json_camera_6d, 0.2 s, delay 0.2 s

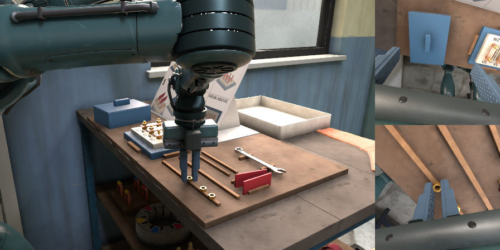R 4 110 697, -1 95 31, 99 -4 16, 12. L -191 -254 1071, 0 95 31, 53 26 -81, 110. Base. Camera 355, 0 -95 -31
{"right": {"position": [0.004, 0.110, 0.697], "rotation": [-0.164, -0.302, 0.939, 0.986, -0.043, 0.158], "gripper": 0.012}, "left": {"position": [-0.191, -0.254, 1.071], "rotation": [0.848, -0.160, 0.505, 0.530, 0.264, -0.806], "gripper": 0.110}, "base": [0.000, 0.000, 0.000]}

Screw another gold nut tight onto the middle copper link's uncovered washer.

{"right": {"position": [0.004, 0.076, 0.688], "rotation": [-0.252, -0.297, 0.921, 0.968, -0.071, 0.242], "gripper": 0.009}, "left": {"position": [-0.191, -0.254, 1.071], "rotation": [0.848, -0.160, 0.505, 0.530, 0.264, -0.806], "gripper": 0.110}, "base": [0.000, 0.000, 0.000]}
